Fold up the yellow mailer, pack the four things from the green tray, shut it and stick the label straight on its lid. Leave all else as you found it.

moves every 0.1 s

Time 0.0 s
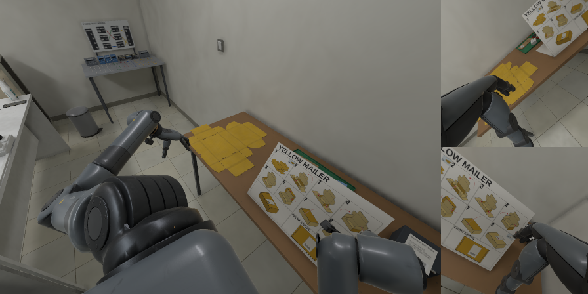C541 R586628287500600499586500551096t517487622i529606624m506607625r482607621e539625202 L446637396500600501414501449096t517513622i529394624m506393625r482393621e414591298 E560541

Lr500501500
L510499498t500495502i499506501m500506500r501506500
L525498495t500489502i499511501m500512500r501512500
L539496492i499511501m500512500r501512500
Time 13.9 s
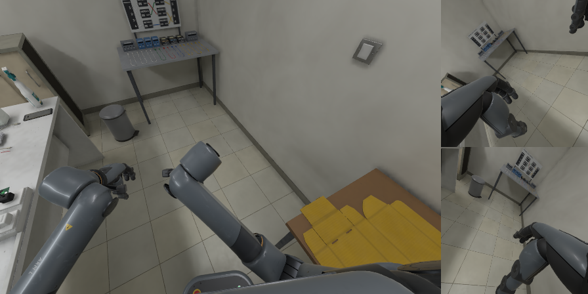C548 R481625333501600500487500599096t517487622i529606624m506607625r482607621e540622257 L420628319500600500513500401052t517487624i527419625m506419625r484418621e401608209 E493549

B500500424
B500500421
B500500418
B500500416
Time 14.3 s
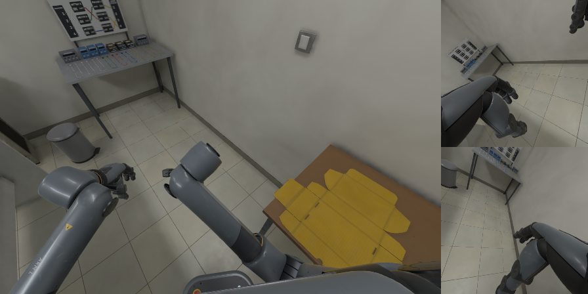C548 R481625333501600500487500599096t517487622i529606624m506607625r482607621e539622257 L420628319500600500513500401052t517487624i527419625m506419625r484418621e401608209 E493549

L501499500 B500500415
B500500414
B500500413
B500500413
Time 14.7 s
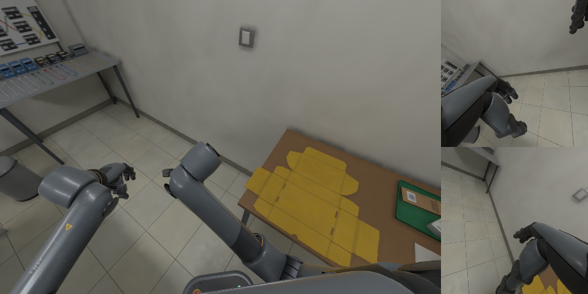C548 R481625333501600500487500599096t517487622i529606624m506607625r482607621e539622257 L421628319500600500513500401052t517487624i527419625m506419625r484418621e401608209 E493549

B500500414
B500500415
B500500418
B500500421
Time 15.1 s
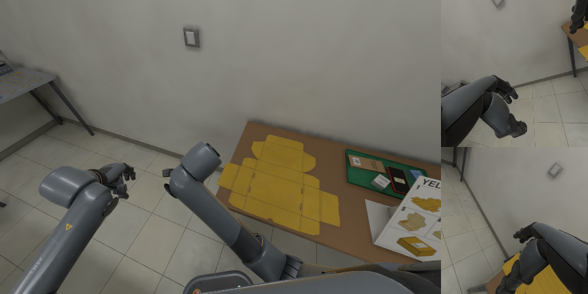C548 R481625333501600500487500599096t517487622i529606624m506607625r482607621e539622257 L421628319500600500513500401052t517487624i527419625m506419625r484418621e401608209 E493549

B500500424
B500500428
B500500433
B500500437
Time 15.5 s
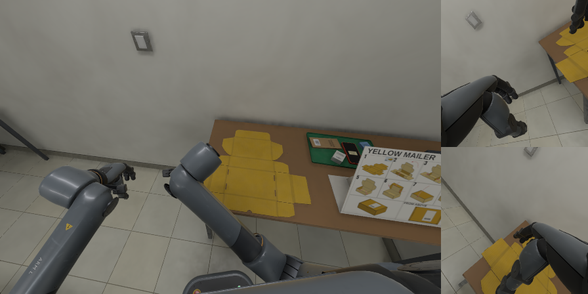C548 R481625333501600500487500599096t517487622i529606624m506607625r482607621e540622257 L421628319500600500513500401052t517487624i527419625m506419625r484418621e401608210 E493549

B500500443
L499500499 B500500449
B500500455
B500500461
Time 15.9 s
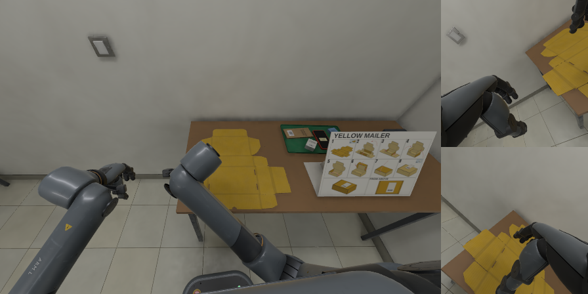C548 R481625333501600500487500599096t517487622i529606623m506607625r482607621e540622257 L420628319500600500513500401052t517487624i527419625m506419625r484418621e401608210 E493549

B500500467
R499500500 B500500474
B500500481
B500500489
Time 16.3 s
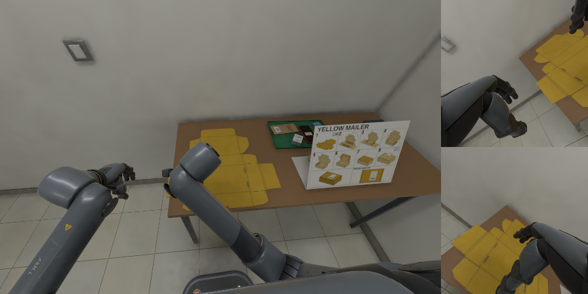C548 R481625333501600500487500599096t517487622i529606624m506607625r482607621e540622256 L420628319500600500513500401052t517487624i527419625m506419625r484418621e401608211 E493549

R499499499 L499500499
hold
hold
R500500500
hold
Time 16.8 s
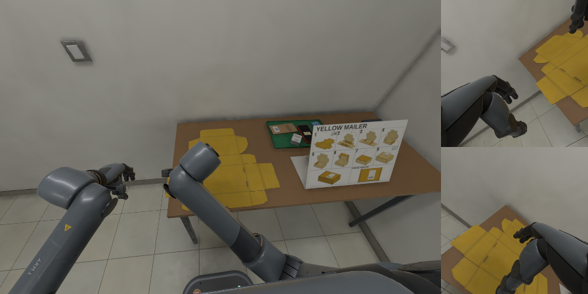C548 R481625333501600500487500599096t517487622i529606623m506607625r482607621e540622256 L420628319500600500513500401052t517487624i527419625m506419625r484418621e401608211 E493549

hold
R500502500 L500502500
R500508500e500509500 L500509500e500509500
R500516500e500517500 L500516500e500517500
R500519500e499521500 L500519500e500521501
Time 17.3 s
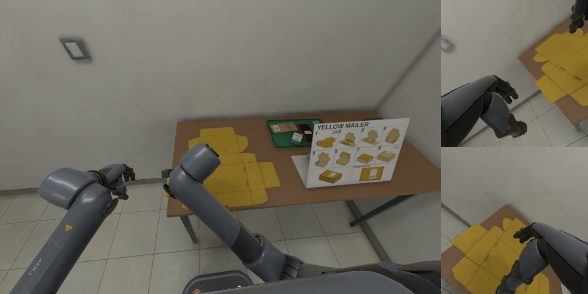C548 R481626333501600500487500599096t517487622i529606623m506607625r482607621e540622256 L420629319500600500513500401052t517487624i527419625m506419625r484418621e401608211 E493549

R500515500e499517500 L500515500e499517501
R500508500e500509500 L500508500e499509500
hold
R501500500 L501499500
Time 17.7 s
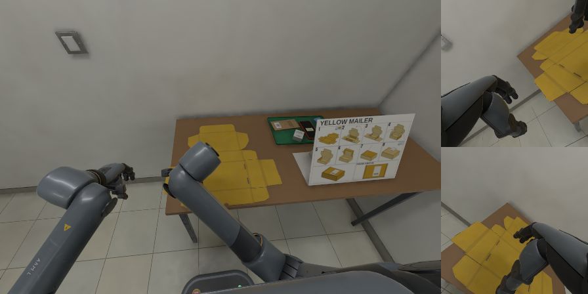C548 R481625333501600500487500599096t517487622i529606623m506607625r482607621e540622256 L420628319500600500513500401052t517487624i527419625m506419625r484418621e401608211 E493549

hold
hold
R514502507500499500500t500501501i500499501m500498500r500498500e518501509 L511502509500502500500
R529504515500498500500t500507502i499493501m500493500r501493500e536501518 L522503519500503500500
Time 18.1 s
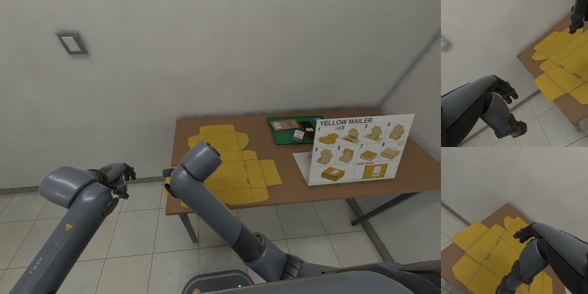C548 R483626334501600500486500599096t517488622i529606624m506607625r482606621e543622258 L422629320500600500512500401052t517487624i527419625m506419625r484418621e401609214 E493549

R540506522500497500500t500511502i499489501m500488500r501488500e550499522 L531504527500504500500
R544507524500497500500t500514501i499486501m500488500r501488500e554495521 L534504530500504500500
R546507524500497500500t500513500i499488500m500488500r501488500e547493511 L535504530500504500500
R546506524500497501500t500510500i499488500m500488500r501488500e535495501 L535504529500504500500
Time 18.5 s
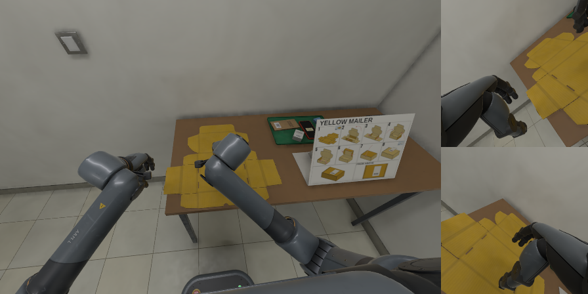C548 R501628344501600500482500598073t517502624i528591625m506593625r483593621e563621265 L435630332499600500506500400052t517487624i527419625m506419625r484418621e403612229 E493549

R545506524500497501500t500510500i499490500m500488500r501489500e527496497 L535505529500505499500
R545507524500497500500t500510500i500495500m500497500r501493500 L534505530501505499500
R545507525500497500500t500502500i500499500m500499500r500499500 L534504530501504499500
R544507524500497500500t500502500i500498500m500498500r500498500 L533504528500504500500
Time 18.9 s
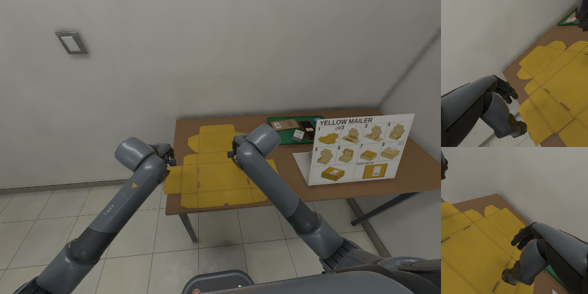C548 R520631355500600500477500597055t517512624i527582625m506585625r484582621e574619265 L450632345500600500500500400052t517487624i527419625m506419625r484418621e409614246 E493549

R540506521500497500500t501514498i499490499m500493499r500499500 L530503525500504500500
R535505518501498500500t500501500i500499500m500498500 L526503522501504499500
R530504515501498500500t500506500i500497500m500497500 L522503519501503499500
R524503512t499493500i500505500m500501500 L518502515501502500500
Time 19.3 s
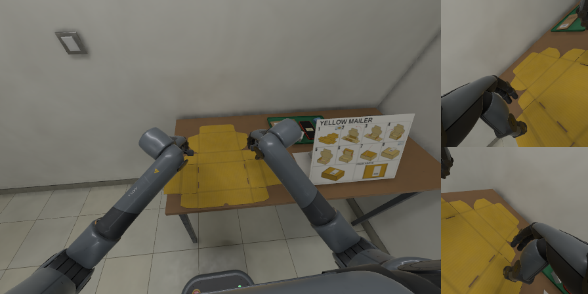C548 R536633363500600500473500596046t517517624i526578625m506581624r484582621e581616265 L462634355500600500494500400052t517487624i527419625m506419625r484418621e416613257 E493549

R514501508500499500500 L511500509
R504500503m500501500
Rt500498500
R499500499 L499500499
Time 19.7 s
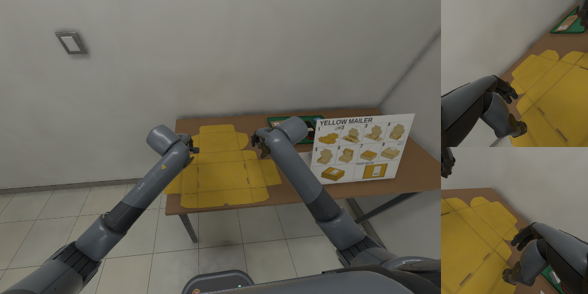C548 R539634365500600500472500596052t517513623i527581624m506581624r484582621e583615266 L465634357500600500493500400052t517487624i527419625m506419625r484418621e417613259 E493549

hold
hold
hold
R501500500 L500500500
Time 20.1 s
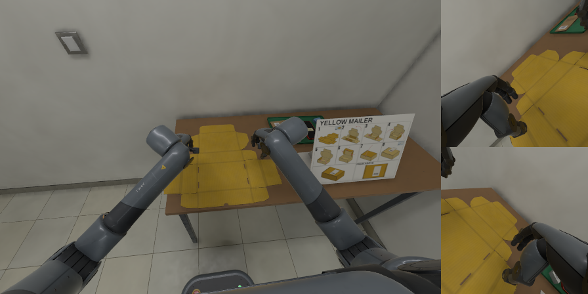C548 R539634365500600500473500596052t517513623i527581624m506581624r484582621e583615266 L465634357500600500493500400052t517487624i527419625m506419625r484418621e417613259 E493549

L500500500
hold
hold
R506512506498502499500 L492510504498499500500
R513523512497504499500 L483521508496496500500
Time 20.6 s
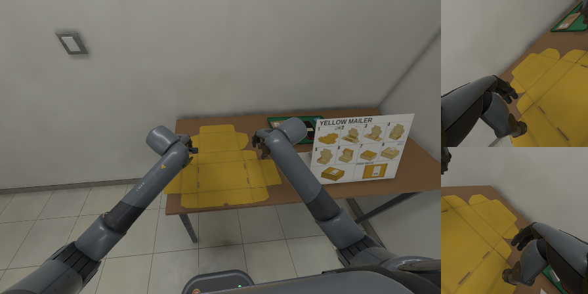C548 R541637367500600498474502597052t517513623i527581624m506581624r484582621e582615266 L462637359500600498495498400052t517487624i527419625m506419625r484418621e417613260 E493549

R517531517495506499500 L477529512495494500500
R519534518495507499500 L475531514495494500500
R520535518495507499500 L475532514495494500500
R519534517495507499500 L476531512495494500500
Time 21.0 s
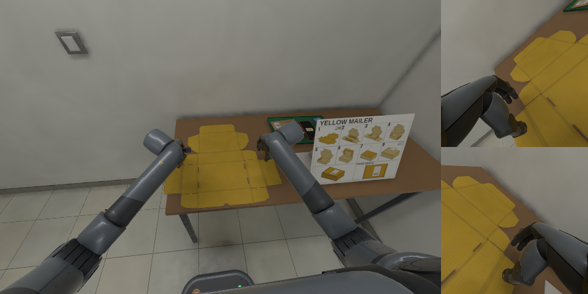C548 R550652374501599490484510598052t517513623i527581624m506581624r484582621e581614270 L452650364501600490504490401052t517487624i527419625m506419625r484418621e417612261 E493549

R516532515496506499500 L480530510496495500500
R512531512497504499500 L484528508497496500500
R507528507 L490526504
R503525503500501500500 L496524501499499500500
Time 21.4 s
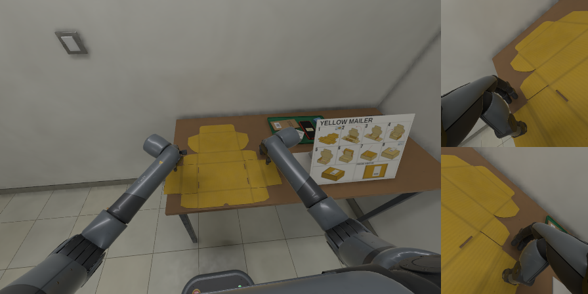C548 R554664378501599486489514598052t517513623i527581624m506581624r484582621e578613274 L446662366501599486508486401052t517487624i527419625m506419625r484418621e419612263 E493549

R501521500 L499521499
R500516500 L500516500
R500509499 L500509500
R500506498 L500503500
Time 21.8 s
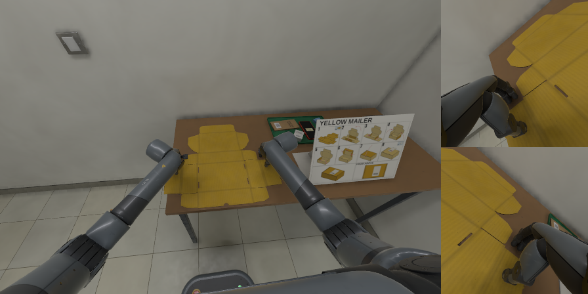C548 R554669379501599487490513599051t517513623i527580624m506580624r484582621e577614275 L446668367501599486508486401052t517487624i527419625m506419625r484418621e420612263 E493549

hold
Ri500502501m500501501
hold
Rm500502501
hold
Ri500503500 L500501502
hold
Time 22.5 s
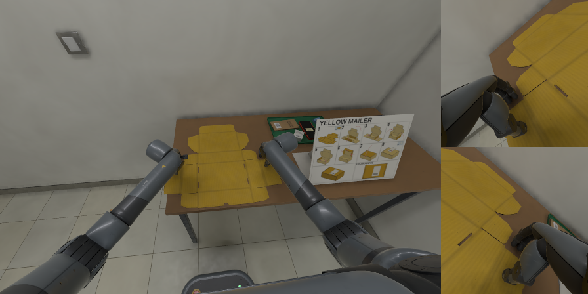C548 R554669379501599488490512599051t517512623i527580625m506580625r484582621e577614274 L446668367501599486509486401052t517487624i527419625m506419625r484418621e420612263 E493549

hold
Ri500504500
Rm500503500
R499506497i500504501m500503501 L501502501
R497506493 L503506501
R496506492 L503508501
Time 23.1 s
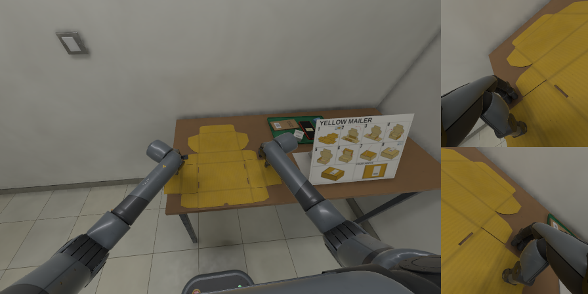C548 R554669378501599488490512599053t517512623i527582625m506582625r484582621e577615274 L446668367501599486509486401052t517487624i527420625m506419625r484418621e421612264 E493549

L503509500
L502508499
R499507498i500499500m500499500 Li500497500
R500507498i500498500 L502507499m500498500
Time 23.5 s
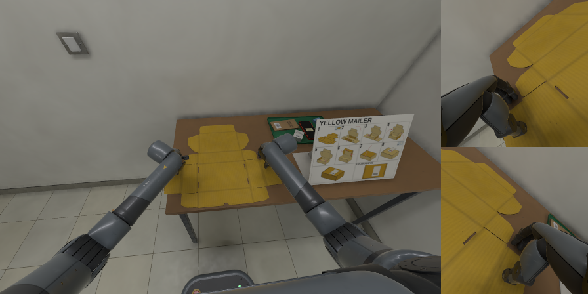C548 R553669378501599488490512599054t517512623i527584625m506583625r484582621e577615273 L447669368501599488509488401051t517488624i526421624m506420624r484418621e421613264 E493549

hold
R499507496i500497499m500498499 L503506498i500496501
R498507493 L504506495m500498501
R498507489i500496499 L505506491
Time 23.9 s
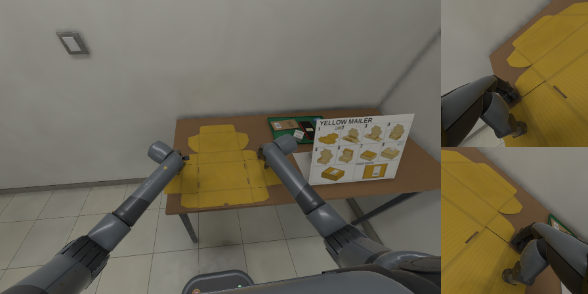C548 R553669376501599488490512599054t517512623i527584624m506581624r484582621e577615272 L448668367501599488509488401053t517488624i527418625m506418625r484418621e421613263 E493549

R500506484i500495500 L505506485498501500500i500497500
R502506479 L505506479
R503505474i499495500 L504506474i500502500m500501500
R503505471 L502505472i500504500
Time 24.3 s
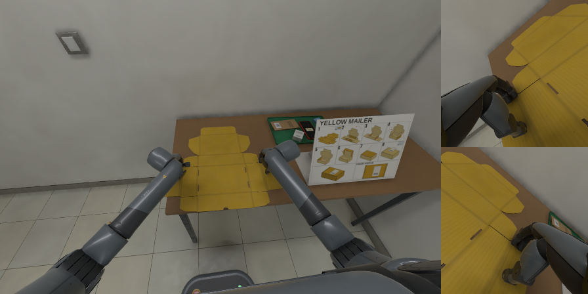C548 R553669367501599488490512599053t517512623i527582624m506581624r484582621e579617265 L449668358501599488508488401055t517488624i527415625m506417625r484418621e420615256 E493549

R503504470i499495501m500500501 L502504471i500504500m500502500
R502504471 L502504471i500505500m500502500
R503503471i500496501 L502504471m500502500
R503504471 L502503471i500504500m500502500
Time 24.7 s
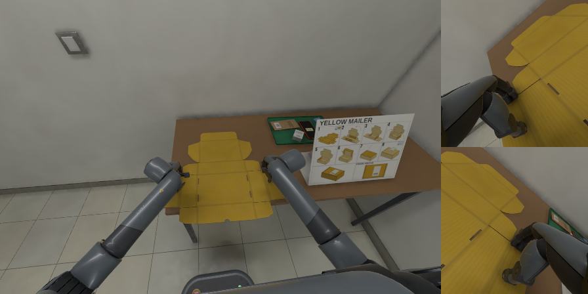C548 R554669356501599488489512599052t517512623i527580625m506582625r484582621e582618254 L450668347501599488508488401053t517488624i527418625m506419625r484418621e418618246 E493549

R503503472m500499500 L502503471m500502500
R503503474 L503503474
R503503477 L502503478
R502503483i500499499m500499500 L501503484
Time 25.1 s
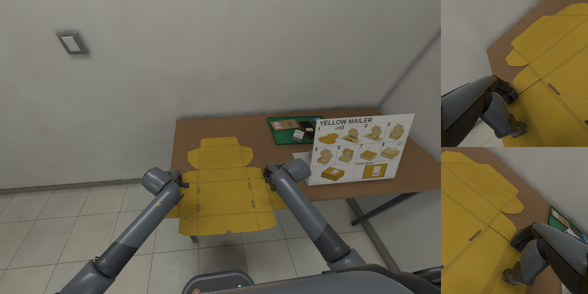C548 R555669346501599488489512599051t517512623i526579625m506581625r484582621e584618244 L451669337501599487508487401052t517488624i527420625m506420625r484418621e416619237 E493549

Li500501500
R501503497 L500503497
Ri500501500 Lm500499500
hold
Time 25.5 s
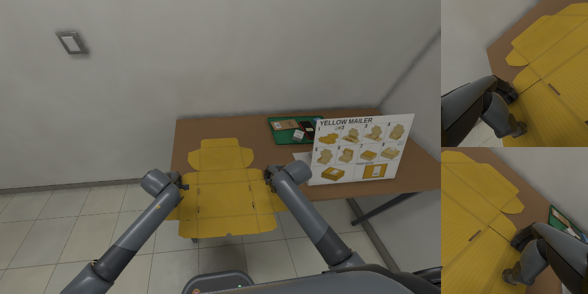C548 R555669345501599487489513599050t517512623i526579624m506580624r484582621e584618242 L452669336502599487508487401051t517488624i527420625m506420625r484418621e416619235 E493549

R501495499t500495500i501507500m500506500r500505500 L500495499t500505499i501494500m500493500r500495500
R501481501t500490500i501514500m500513500r499510500 L499482501t500511500i501487500m500486500r499489500
R498467501501499500500t500490500m500512500 L502468502501501500500t500512500i501486500m500486500r499488500
R492460496502497500500i501507500m500506500 L509461497502503500500i501491500m500492500
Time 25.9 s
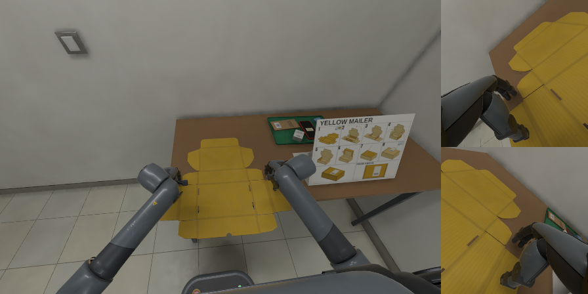C548 R555659345502599488488512599071t517504623i528591624m506592625r484591621e585618243 L452659336501599487507487401075t517498624i528407625m506406625r483408621e415618236 E493549

R486460489503495501500i500501500 L515460492504505500500
R482462485505494501500 L520462488505507500500
R482466484505493501500 L521467487505508500500
R483470485504493501500 L520471488504507500500
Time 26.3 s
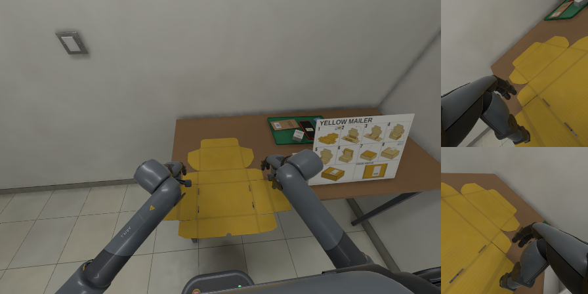C548 R547644339501600495479505598073t517502623i528591625m506592625r483591621e587617240 L460644332500600495497495400078t517500624i528406625m506406625r483406621e415618235 E493549

R484475487504494501500 L517474490504506500500
R486478489504495500500 L515478491504505500500e497498502
R491485492502497500500 L510485493502503500500
R496493496 L505493497
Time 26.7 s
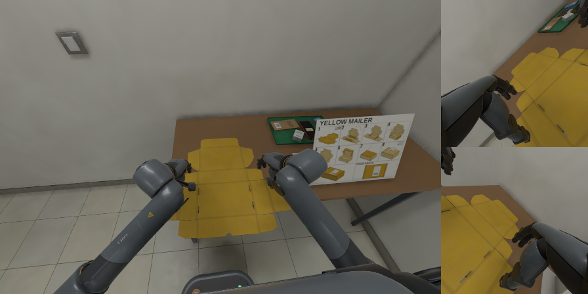C548 R542635335501600500473501596073t517502623i528591625m506592625r483591621e588616238 L466635328500600499491499400078t517500624i528406625m506406625r483406621e414618235 E493549

hold
L500501501500500500500
L500500500
hold
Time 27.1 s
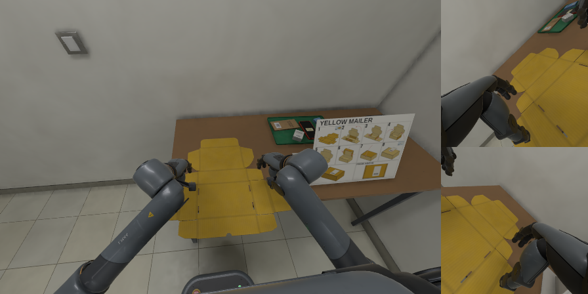C548 R542636335501600499473501596073t517502623i528591625m506592625r483591621e588616237 L466635328500600499491499400078t517500624i528406625m506406625r483406621e414618235 E493549

R499498508 L505505497
R497496524498502500500 L513513493
R496494539496504500500 L521521489501501500500
R495492548495505499500 L525525487
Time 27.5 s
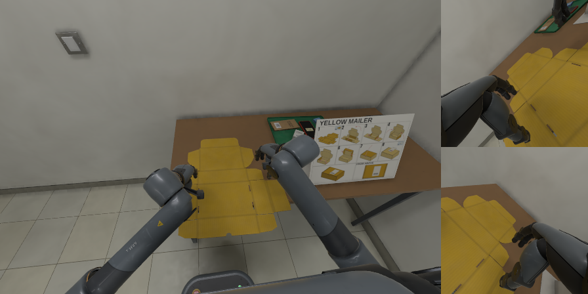C548 R541634347501600495477505597073t517502623i528591625m506592625r483591621e586617249 L472642325500600500490500400078t517500624i528406625m506406625r483406621e416619233 E493549

R495490551496506499500 L527528485501500500500
R495489553496506499500 L529529484501500500500
R495490552496506499500 L529528483
R495491551496506499500 L527526485501501499500
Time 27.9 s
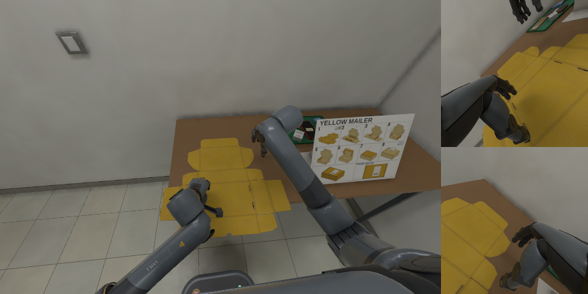C548 R539630369502599488486512598073t517502623i528591625m506592625r483591621e578614274 L485654318499600501490501400078t517500624i528406625m506406625r483406621e421621228 E493549

R495494549497505499500 L522526488
R495497544498504499500 L516526491501500499500
R496502538499503499500 L510525493501500500500
R498507532500502500500 L505524496
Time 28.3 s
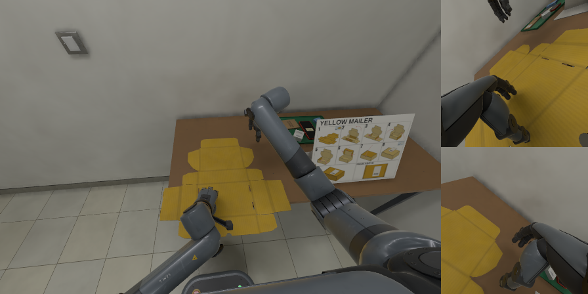C548 R537629387502599483492517598073t517502623i528591625m506592625r483591621e571606291 L491664315500600503490502401078t517500624i528406625m506406625r483406621e425622225 E493549

R498509525 L501520499
R498509520501500500500 L500516500
R499507513 L500512499504500500500
R500506505 L500508497510500500500
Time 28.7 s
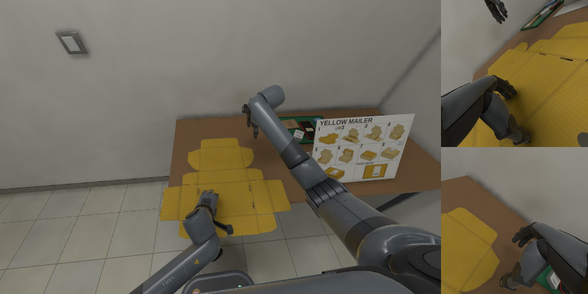C548 R536632394502599483492517598073t517502623i528591625m506592625r483591621e568602297 L491669315500600507490507401079t517502624i528406625m506407624r483406621e425622224 E493549

R501505501 L499508496513500501500e493497486
R502505500 L500508496515500501500e493497486
R501505501 L500508497515500501500t500498500
R500505501 L499508497515500501500
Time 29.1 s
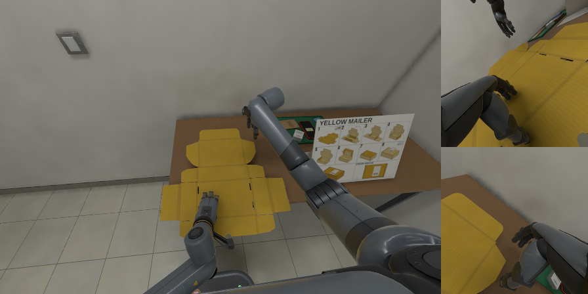C548 R536634395502599484492516598073t517502623i528591625m506592625r483591621e568602296 L491670315498596529490529405079t516502623i528406625m506407624r483406621e423621218 E493549

R500510500 L500508498512501501500t501497500
R500519499 L499507499m500499501
R500529498 Lm500499501
R500535498
